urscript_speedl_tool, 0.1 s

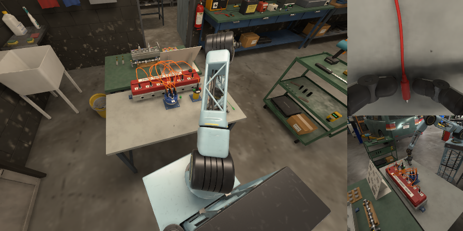R 363 971 769, 5 100 1, 100 -5 1, 18, tips 0 -22 157, 30 124 157, 0 20 160, -30 124 157. Base. Camera 975, 0 81 59, 100 0 0

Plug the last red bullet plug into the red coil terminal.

speedl(in_tool([-0.003, 0.004, 0.004, 0.00, 0.00, 0.00]), a=5)
rq_move(223)
set_thumb([0.000, 0.000, 0.000])
set_index([0.000, 0.000, 0.000])
set_middle([0.000, 0.000, 0.000])
set_ring([0.000, 0.000, 0.000])
set_base([0.000, 0.000, 0.00])
